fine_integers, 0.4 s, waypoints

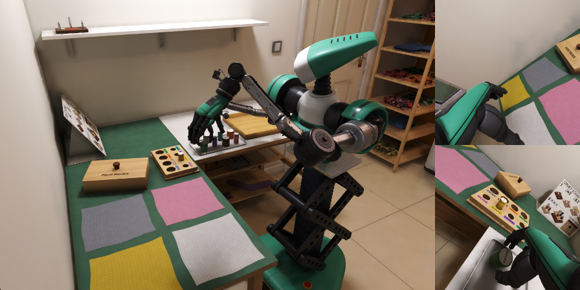R 316 -504 59, 0 0 -100, 100 -8 0, 54, tips 15 12 125, 24 81 125, 6 82 125, -10 40 66, -22 39 60. L 565 -4 376, 0 1 -100, -100 0 0, 96, tips 15 12 123, 21 -106 124, 4 -106 125, -13 -107 122, -28 -104 102. Base. Camera 992 795 815, -45 -76 -47, -86 50 0
31557,-50396,5899,23054,21319,-51,5433,1520,1219,12482,2412,8128,12530,639,8175,12540,-969,4011,6555,-2155,3910,5976,56535,-400,37555,-22182,22189,52,9600,1512,1200,12309,2106,-10569,12422,400,-10624,12529,-1251,-10687,12155,-2812,-10441,10220,0,0,0

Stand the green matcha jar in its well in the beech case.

31557,-50396,5099,23040,21286,47,5437,1534,1263,12482,2410,8073,12530,636,8109,12536,-970,4013,6569,-2138,3910,5979,56470,-381,37593,-22220,22209,4,9600,1512,1200,12309,2106,-10569,12422,400,-10624,12529,-1251,-10687,12155,-2812,-10441,10220,27,1,0
